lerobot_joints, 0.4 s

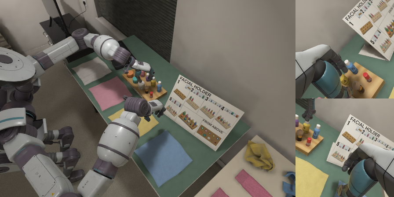R joints 142 69 -94 111 -100 67 -147, 748 -334 189, 0 1 -100, 98 21 0, 42, tips 22 27 153, 30 89 154, 6 89 154. L joints 127 28 -80 100 57 -81 62, 830 -39 174, 7 0 -100, -98 17 -7, 42, tips 21 -26 153, 30 -89 154, 6 -89 155. Torso joints 281. Base. Camera 506 -806 1054, 25 55 -80, 91 -42 -1
{"right_j1.pos": 142.2, "right_j2.pos": 69.3, "right_j3.pos": -93.8, "right_j4.pos": 111.2, "right_j5.pos": -99.7, "right_j6.pos": 66.6, "right_j7.pos": -146.9, "right_grip.pos": 35, "right_thumb_x.pos": 21.5, "right_thumb_y.pos": 26.7, "right_thumb_z.pos": 153.3, "right_index_x.pos": 29.8, "right_index_y.pos": 88.6, "right_index_z.pos": 154.1, "right_middle_x.pos": 5.7, "right_middle_y.pos": 89.1, "right_middle_z.pos": 154.4, "left_j1.pos": 127.4, "left_j2.pos": 28.1, "left_j3.pos": -79.6, "left_j4.pos": 99.9, "left_j5.pos": 56.9, "left_j6.pos": -81.0, "left_j7.pos": 61.6, "left_grip.pos": 36, "left_thumb_x.pos": 21.4, "left_thumb_y.pos": -26.4, "left_thumb_z.pos": 153.4, "left_index_x.pos": 30.4, "left_index_y.pos": -89.1, "left_index_z.pos": 154.4, "left_middle_x.pos": 5.8, "left_middle_y.pos": -89.3, "left_middle_z.pos": 154.6, "t1.pos": 280.7, "forward.pos": 0.0, "left.pos": 0.0, "turn_left.pos": 0.0}

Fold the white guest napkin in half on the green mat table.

{"right_j1.pos": 142.2, "right_j2.pos": 69.4, "right_j3.pos": -93.8, "right_j4.pos": 111.1, "right_j5.pos": -99.7, "right_j6.pos": 66.6, "right_j7.pos": -147.0, "right_grip.pos": 35, "right_thumb_x.pos": 21.8, "right_thumb_y.pos": 26.7, "right_thumb_z.pos": 153.3, "right_index_x.pos": 29.8, "right_index_y.pos": 87.8, "right_index_z.pos": 154.5, "right_middle_x.pos": 5.8, "right_middle_y.pos": 89.2, "right_middle_z.pos": 154.4, "left_j1.pos": 127.9, "left_j2.pos": 37.6, "left_j3.pos": -77.3, "left_j4.pos": 106.1, "left_j5.pos": 61.3, "left_j6.pos": -81.7, "left_j7.pos": 57.8, "left_grip.pos": 36, "left_thumb_x.pos": 21.2, "left_thumb_y.pos": -26.6, "left_thumb_z.pos": 153.3, "left_index_x.pos": 30.3, "left_index_y.pos": -89.2, "left_index_z.pos": 154.3, "left_middle_x.pos": 5.9, "left_middle_y.pos": -89.3, "left_middle_z.pos": 154.6, "t1.pos": 281.0, "forward.pos": -0.1, "left.pos": 0.0, "turn_left.pos": 0.0}
